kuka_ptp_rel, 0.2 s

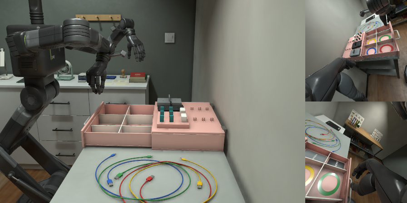R joints 103 27 -109 114 -78 115 13, 342 -191 995, 0 -10 -99, -29 -95 10, 17, tips 15 31 125, 24 63 126, 6 63 125, -10 40 66, -21 39 59. L joints 60 49 -32 107 84 -90 -10, 457 214 1085, 0 0 -100, -57 82 0, 96, tips 15 12 123, 21 -106 124, 4 -106 125, -13 -107 122, -28 -104 102. Torso joints 327. Base. Camera 641 -1363 1324, -4 95 -31, 100 4 0

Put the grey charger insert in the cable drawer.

R: PTP_REL {A1 2.44, A2 -2.88, A3 -3.45, A4 -2.16, A5 -2.88, A6 -2.96, A7 -7.24}
R: GRIP(18.3)
L: PTP_REL {A1 -0.11, A2 0.00, A3 -0.03, A4 0.01, A5 -0.06, A6 0.08, A7 -0.04}
